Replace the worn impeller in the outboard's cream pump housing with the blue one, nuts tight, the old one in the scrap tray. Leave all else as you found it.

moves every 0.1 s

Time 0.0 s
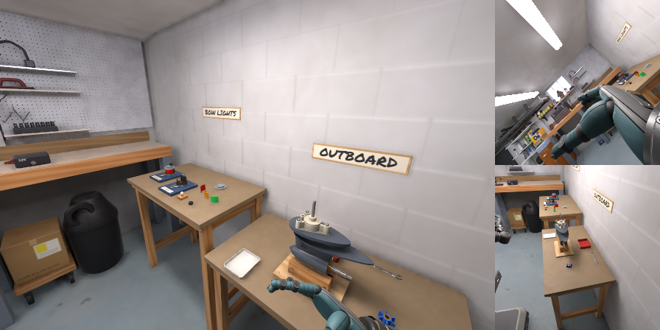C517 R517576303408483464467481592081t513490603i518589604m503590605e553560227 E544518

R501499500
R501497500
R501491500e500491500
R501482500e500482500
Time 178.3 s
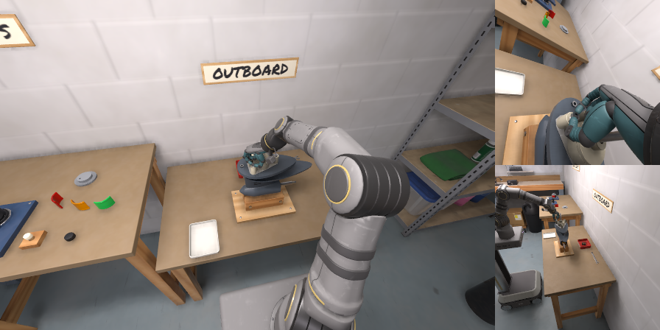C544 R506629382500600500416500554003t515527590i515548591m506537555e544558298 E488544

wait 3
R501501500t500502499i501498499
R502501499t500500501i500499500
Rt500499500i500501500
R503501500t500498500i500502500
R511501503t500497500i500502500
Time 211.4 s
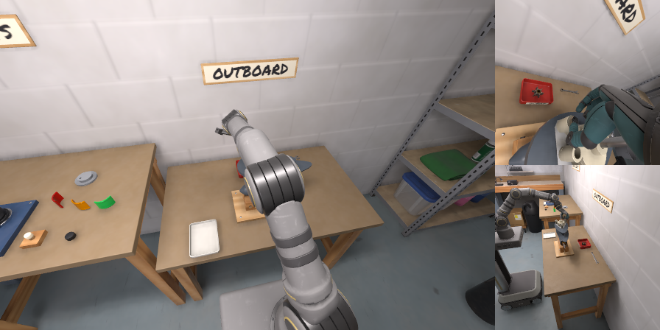C544 R502629404500600500554500584010t512522592i515553592m505536562e512567307 E488544

R497502478t504504498
R517499476t501501499
R528499493
R533499510i499499499
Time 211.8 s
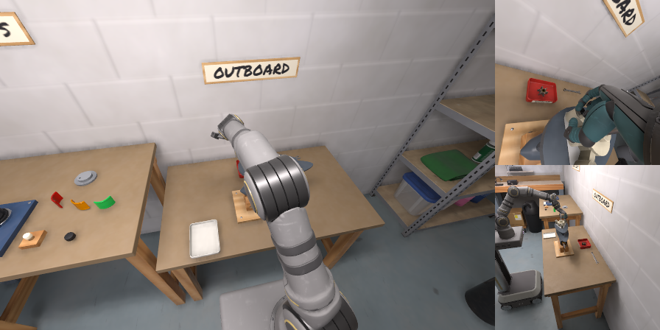C544 R501630398499600501552500585007t515525590i517554592m505536562e515563301 E488544

R521499519
R505498520i497505501
R485498504
R480500490i499501501
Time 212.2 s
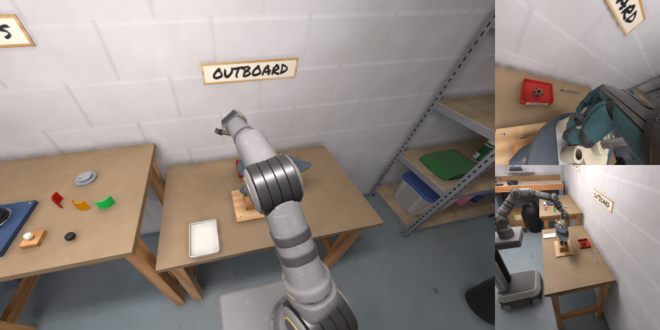C544 R502630404500600500554500584009t515523591i515554591m505536562e512567307 E488544

R496500477t499503499
R516499476t499501500
R528499494
R533501509i500496498
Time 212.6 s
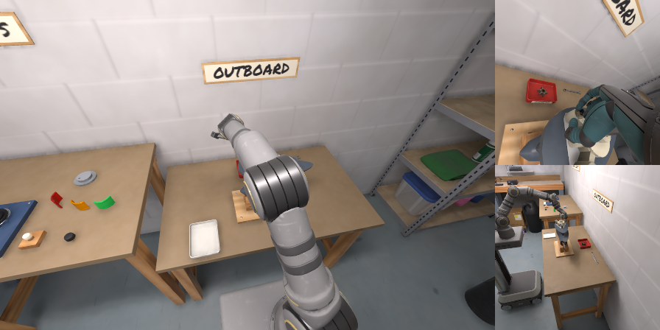C544 R501630398499600501552500585008t514525590i516556592m505536562e515563300 E488544

R521500518i498497499
R504499518
R476499506t501502499i499500500
R473500491
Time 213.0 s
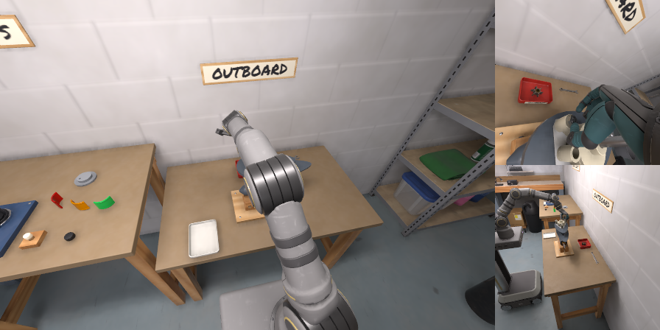C544 R502630404500600500554500584010t509522592i515553591m505536562e512567307 E488544

R494501480t507504498
R517500477t502501499i500501500
R528499493
R533500510t499500500
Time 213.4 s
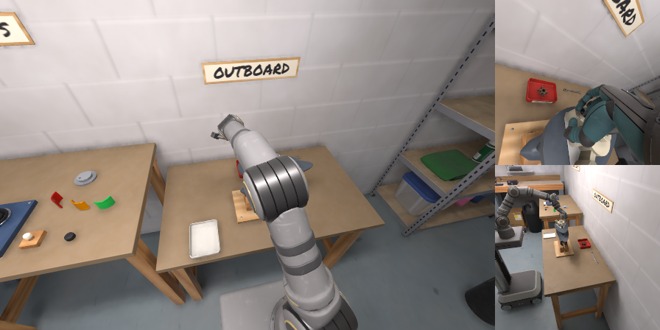C544 R501630398499600501552500585007t515525590i517554591m505536562e515563300 E488544

R521500519
R505498520i497504502
R482498505
R478500492t500504498
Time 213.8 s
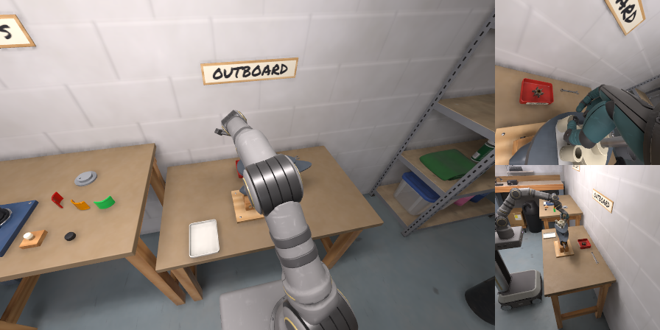C544 R502630404500600500554500584009t514523592i515554591m505536562e512567307 E488544

R496501479t500503498
R517499476t500501500
R528499493
R532501508i499496499
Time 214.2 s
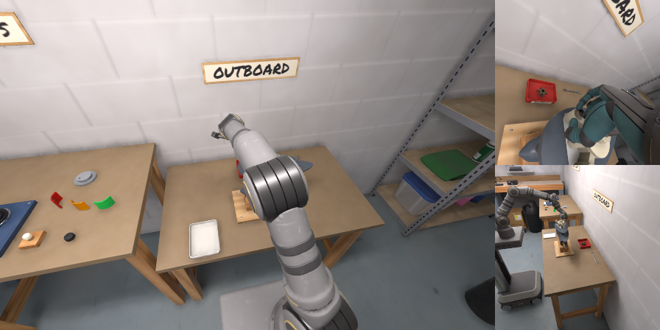C544 R503630398500600501553500585010t514525590i516560593m505536562e515563300 E488544

R515500518i499493498
R485500523
R472501507i500499500
R472501490t507501500
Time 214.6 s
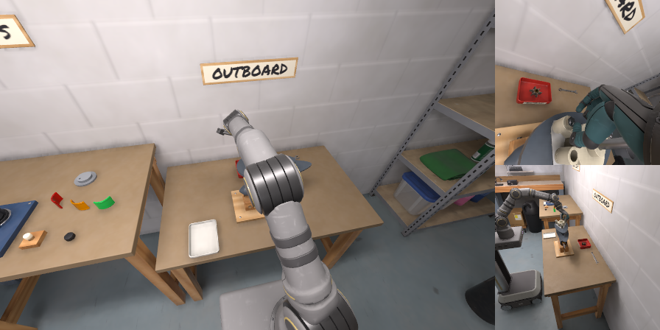C544 R504630404501600499555500584007t504525590i515553591m505536562e511567307 E488544

R486501478t511500500i500501500
R510501478t511501500
R528500494t502500500
R534500507
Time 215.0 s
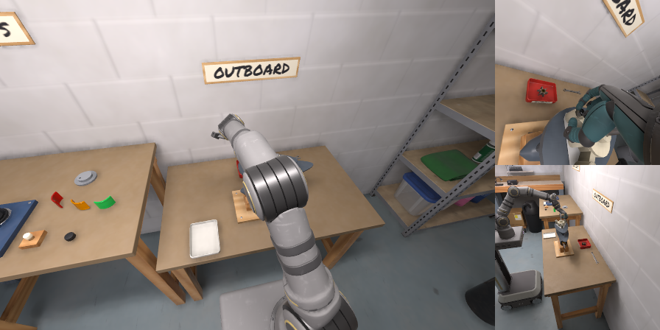C544 R502630398499600501552500585009t516525590i517557592m505536562e514563300 E488544

R532500509i498495499
Rt499500500i499497500
hold
R500500502i500501500
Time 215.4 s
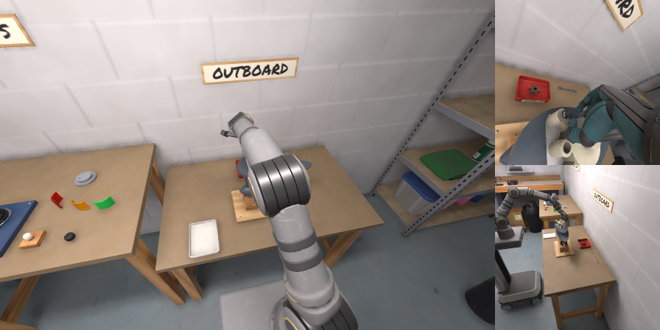C544 R508630401500600500554500584007t515525591i515553592m505536562e514564304 E488544

Ri500501500
hold
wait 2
R488500508
R476500514
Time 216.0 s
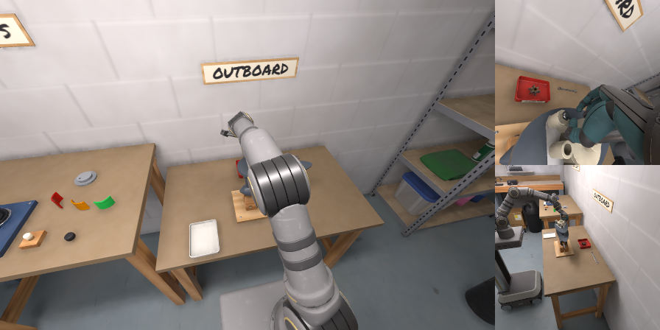C544 R507630402500600500554500584007t515525591i515554591m505536562e514565305 E488544

R470500504
R471501489t506500500
R485502477t511498501
R502501476t514495502
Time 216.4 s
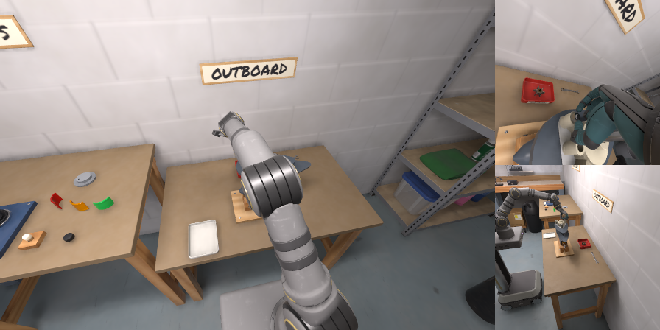C544 R499630400499600500554500584007t510526590i515556592m505536562e511565304 E488544

R524501493t506499501
R527501508t501500500i500492498
R506500522t498500500
R484501524i500498500
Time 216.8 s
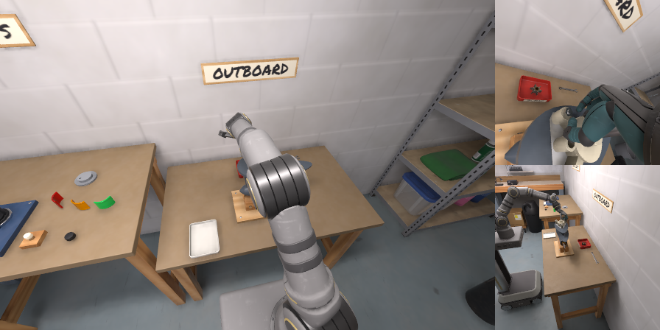C544 R506630401500600500554500584008t515524591i515553591m505536562e513565304 E488544

R474500507
R474501491t506504499i500501500
R495502479t507504498
R517500476t502501500
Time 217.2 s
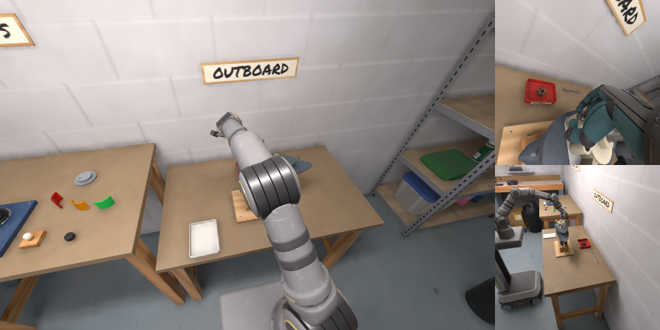C544 R499630400500600500554500584007t515525590i515554591m505536562e511565303 E488544

R528498493
R533500510
R521499519t499500500i497499500
R505498520
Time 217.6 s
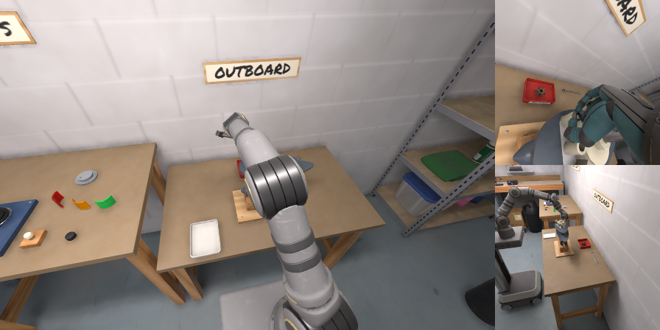C544 R506630401500600500553500585009t516523591i516553591m505536562e515565304 E488544

R482499505
R478501491
R496501478t500504498
R517499476t500501499
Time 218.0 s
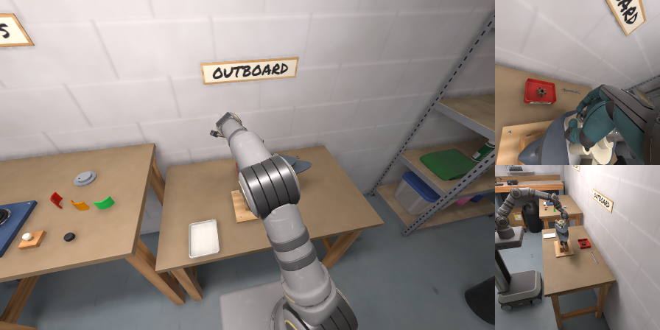C544 R499630400500600500554500584007t514525591i515554592m505536562e511565303 E488544

R529499493
R534500508i499496499
R519500517
R486499522
